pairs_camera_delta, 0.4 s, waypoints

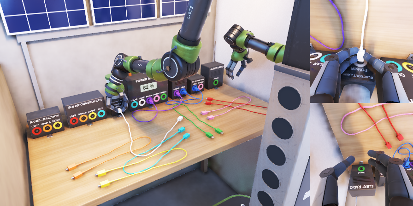R 424 -151 1267, -4 82 58, -88 24 -40, 31, tips 0 -24 145, 12 23 146, -12 23 147. L -174 30 1161, 10 83 54, -89 32 -33, 10, tips 0 12 144, 12 -15 146, -12 -14 146. Base. Camera 584, -4 -89 -45

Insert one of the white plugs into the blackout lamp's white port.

R: position x=-1 y=+0 z=+1 rotation rx=+0.0 ry=+0.0 rz=+0.0 grip=+1 thumb thumb_x=+0 thumb_y=+0 thumb_z=+0 middle middle_x=+0 middle_y=+0 middle_z=+0 | L: position x=-9 y=-9 z=+14 rotation rx=+0.4 ry=-0.3 rz=+0.5 grip=-10 thumb thumb_x=+0 thumb_y=-34 thumb_z=-22 index index_x=+0 index_y=+36 index_z=-22 middle middle_x=+0 middle_y=+36 middle_z=-22 | base forward=+0 left=+0 turn_left=+0.0
